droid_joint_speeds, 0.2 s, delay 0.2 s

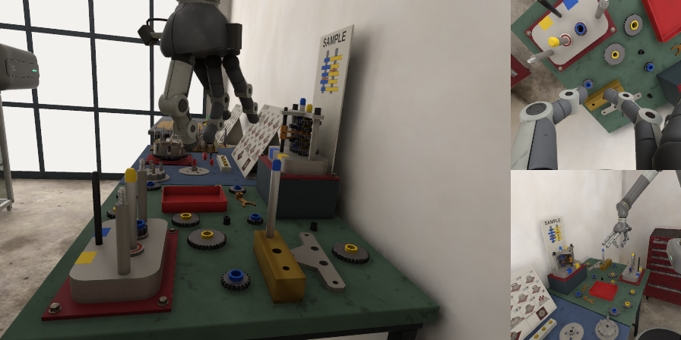R joints 63 26 33 119 -27 44 -76, 455 -247 234, 6 6 -100, 73 68 8, 24, tips 0 -25 176, 30 124 157, 0 22 178, -30 124 158. Torso joints 886. Base. Camera 356 -711 300, 37 89 -25, 93 -37 8

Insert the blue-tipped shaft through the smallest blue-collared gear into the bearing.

[-0.41, 0.39, -0.12, -0.66, -0.15, 0.27, 0.18, 0.84, 0.000, 0.000, 0.000, 0.000, 0.000, 0.000, 0.000, 0.000, 0.000, 0.000, 0.000, 0.000, 0.000, 0.000, 0.000, 0.00]
